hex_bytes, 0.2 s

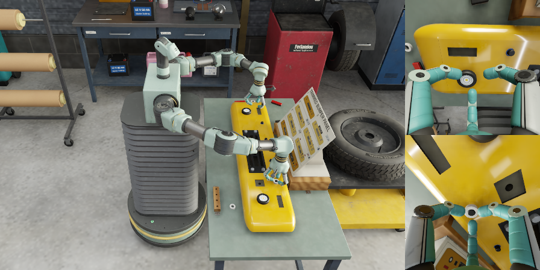R 388 1303 1186, 0 100 0, -52 0 86, 25, tips 0 -23 132, 17 9 132, -16 10 132. L 345 1249 1749, 0 100 0, 53 0 -85, 43, tips 0 30 133, 25 -15 133, -25 -15 132. Base. Camera 1382, 1 65 76, 100 -2 0

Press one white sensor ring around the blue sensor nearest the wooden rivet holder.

9BA82E75F800800800BE48007E98008378278027C48268019C96138417FD7FD61EB1D8008008008008008007F37FB800800800800
